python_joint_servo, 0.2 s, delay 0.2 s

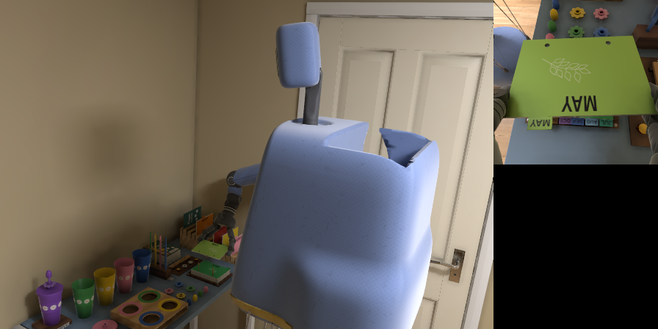R joints 61 64 -85 69 -67 36 93, 691 -557 117, -5 64 -77, 100 3 -5, 143, tips 0 -78 177, 15 82 176, -15 94 176. Torso joints 920. Base. Camera -346 992 1034, 48 -84 -26, -86 -51 6
arm.servo_j([1.071, 1.125, -1.485, 1.213, -1.164, 0.621, 1.619])
arm.gripper.move(0.143)
arm.move_thumb(0.000, -0.078, 0.177)
arm.move_index(0.015, 0.082, 0.176)
arm.move_middle(-0.015, 0.094, 0.176)
torso.move(0.920)
base.move(0.000, 0.000, 0.000)

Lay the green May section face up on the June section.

arm.servo_j([0.996, 1.092, -1.464, 1.156, -1.130, 0.673, 1.660])
arm.gripper.move(0.128)
arm.move_thumb(0.000, -0.064, 0.180)
arm.move_index(0.015, 0.060, 0.180)
base.move(0.000, 0.000, -0.001)
